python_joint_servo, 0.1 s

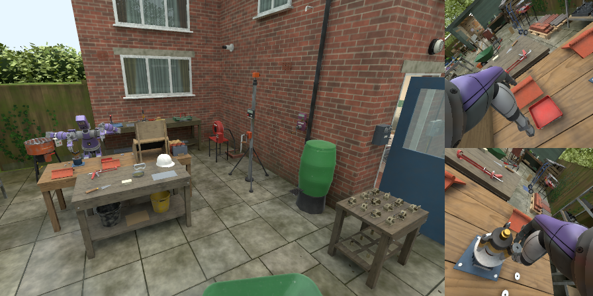R joints 150 53 -106 127 70 -78 80, 499 -157 977, 0 -1 -100, 100 -7 0, 19, tips 14 30 124, 24 64 126, 6 63 125, -10 41 57. L joints 134 64 -65 114 81 -96 48, 499 252 1097, 0 0 -100, -100 0 0, 72, tips 15 12 123, 15 -106 124, 6 -44 74, -10 -40 66. Torso joints 334. Base. Camera 4046 599 2097, -86 39 -34, 41 91 1
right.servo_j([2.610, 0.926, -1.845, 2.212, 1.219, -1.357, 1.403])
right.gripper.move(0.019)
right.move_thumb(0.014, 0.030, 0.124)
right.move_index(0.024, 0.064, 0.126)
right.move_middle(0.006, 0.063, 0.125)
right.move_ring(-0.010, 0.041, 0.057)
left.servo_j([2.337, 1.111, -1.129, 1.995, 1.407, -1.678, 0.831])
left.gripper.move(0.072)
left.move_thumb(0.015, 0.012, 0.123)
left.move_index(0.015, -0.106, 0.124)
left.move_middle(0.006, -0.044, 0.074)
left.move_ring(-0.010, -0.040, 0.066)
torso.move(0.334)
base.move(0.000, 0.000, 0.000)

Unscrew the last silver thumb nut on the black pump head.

right.servo_j([2.588, 0.989, -1.821, 2.201, 1.259, -1.232, 1.144])
right.gripper.move(0.020)
right.move_thumb(0.014, 0.029, 0.124)
right.move_index(0.024, 0.065, 0.126)
right.move_middle(0.006, 0.064, 0.125)
right.move_ring(-0.010, 0.040, 0.058)
left.servo_j([2.336, 1.114, -1.129, 1.994, 1.407, -1.677, 0.829])
left.move_index(0.016, -0.106, 0.124)
